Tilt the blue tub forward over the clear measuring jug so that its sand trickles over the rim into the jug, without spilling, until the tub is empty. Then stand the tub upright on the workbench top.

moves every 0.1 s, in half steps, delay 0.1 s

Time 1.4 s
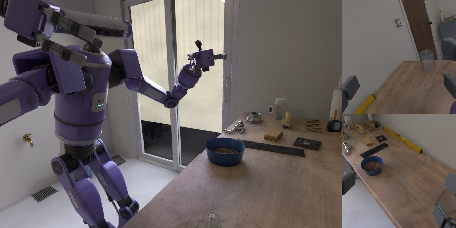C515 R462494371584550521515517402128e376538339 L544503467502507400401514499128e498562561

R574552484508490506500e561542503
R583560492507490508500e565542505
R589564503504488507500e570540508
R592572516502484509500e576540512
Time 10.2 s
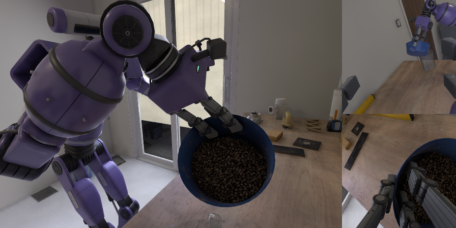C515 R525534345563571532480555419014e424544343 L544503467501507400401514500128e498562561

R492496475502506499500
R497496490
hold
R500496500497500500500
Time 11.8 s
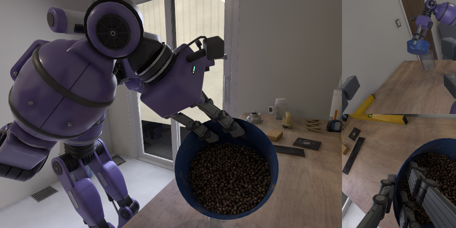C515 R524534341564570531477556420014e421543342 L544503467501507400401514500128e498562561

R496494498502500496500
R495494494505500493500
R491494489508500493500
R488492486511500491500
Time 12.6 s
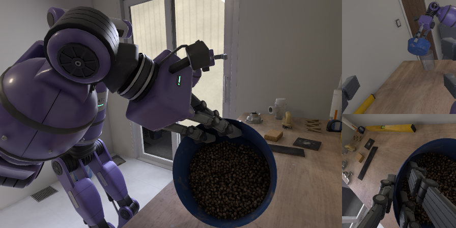C515 R521533336572557540485570430014e418548343 L544503467501507400401514500128e498562561

R488492486512500490500
R490494488511500491500
R491494489509500492500
R491494489509500492500e502514509
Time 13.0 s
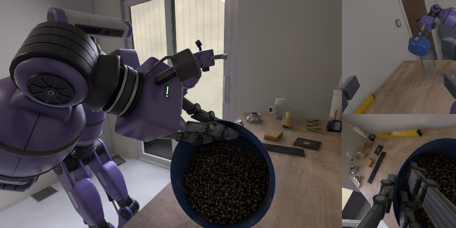C515 R519532333575547545490577437014e416551344 L544503467501507400401514500128e498562561

R491496489508500493500e502514509
R493498492506500495500e498510504
R493498492506500495500e497508503
R493496492505500493500e497506503
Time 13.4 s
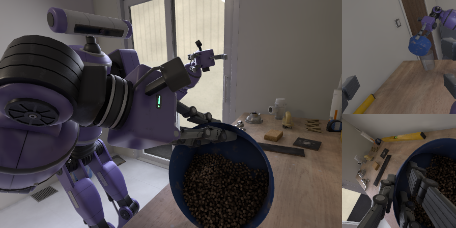C515 R517532331578540549493582443014e416554346 L544503467501507400401514500128e498562561

R493494492505500493500
R493496492506500495500
R492498494508500493500
R492498494508500493500
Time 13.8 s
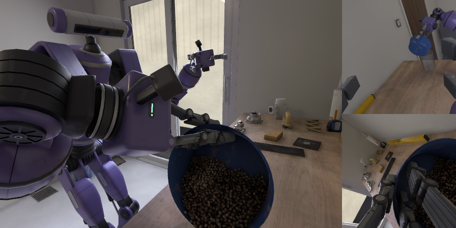C515 R516532329579534551497585447014e415556346 L544503467501507400401514500128e498562561

R492498491506500495500
R492496491505500493500
R493498492505500493500
R493498492506500495500
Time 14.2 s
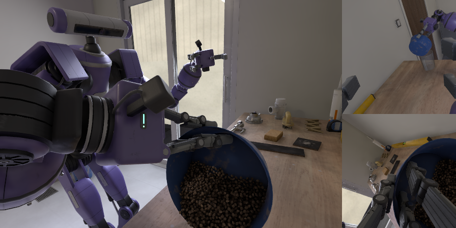C515 R514532327580529552501587451014e415557347 L544503467501507400401514500128e498562561

R493496492506500495500
R493496492506500495500
R492498491508500493500
R491498492506500492500
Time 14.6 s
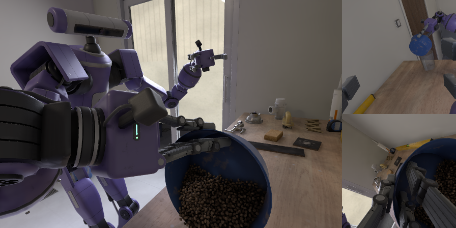C515 R513532325581523554504590456014e414558348 L544503467501507400401514500128e498562561

R492498494505500493500
R493496492506500495500
R492496491508500493500
R492496491508500493500
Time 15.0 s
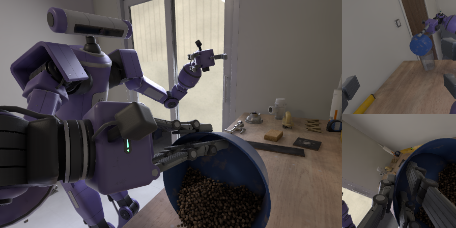C515 R512532323582517555507592460014e414559348 L544503467501507400401514500128e498562561

R493498492506500495500
R493496492506500495500
R493496492506500495500
R492496491508500493500
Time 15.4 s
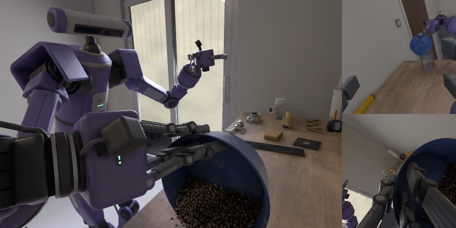C515 R510531321582511555511593465014e414560349 L544503467501507400401514500128e498562561

R492498491508500493500
R493498492506500495500
R493498492506500495500
R493498492508500493500
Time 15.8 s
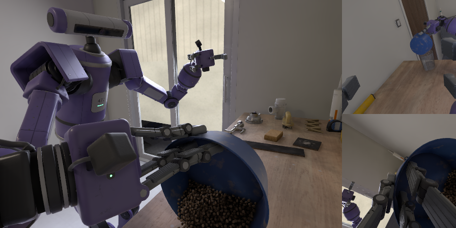C515 R509531319583506556514594470014e414561349 L544503467501507400401514500128e498562561

R492498491508500493500
R492498491506500495500
R493498492506500495500
R493498492508500493500
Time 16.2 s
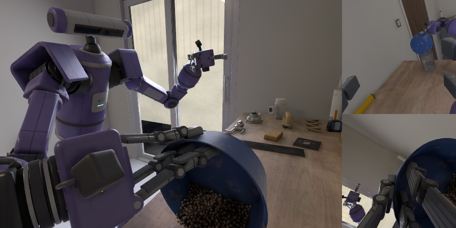C515 R507531317583499556518595475014e415561350 L544503467501507400401514500128e498562561

R492498491508500493500
R492498491506500495500
R493500492506500495500
R493500492508500493500
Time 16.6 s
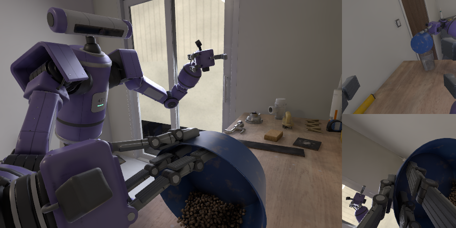C515 R506531315583493556521596480014e415562350 L544503467501507400401514500128e498562561

R494500490508500493500
R492500488508500493500
R491500489509500492500
R491500489509500492500e511506507
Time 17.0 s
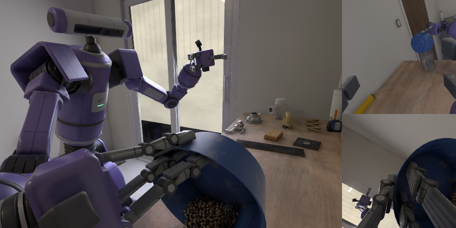C515 R504531313582485555527595487014e416563351 L544503467501507400401514500128e498562561

R490502488509500492500
R491502487511500491500
R490502485512500492500
R488502486512500492500
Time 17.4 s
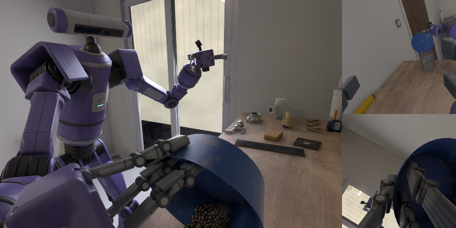C515 R502532309581476553532595494014e417563352 L544503467501507400401514500128e498562561

R488504486511500491500
R491506487511500491500
R491504487512500492500
R492502491509500495500
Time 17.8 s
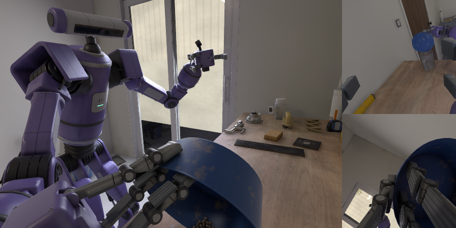C515 R500533307579468551537593501014e418563352 L544503467501507400401514500128e498562561

R496502495505500496500
R499500498
hold
hold
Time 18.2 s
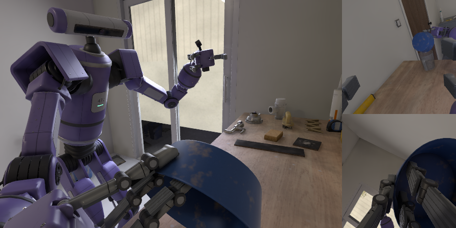C515 R499533306579465550539592504014e418564352 L544503467501507400401514500128e498562561

hold
hold
hold
hold
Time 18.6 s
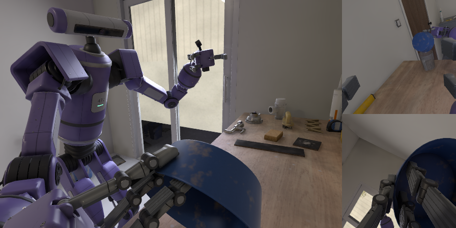C515 R499533306579465550539592504014e418564352 L544503467501507400401514500128e498562561

hold
hold
R505498512500498500500
R511496528497496503500
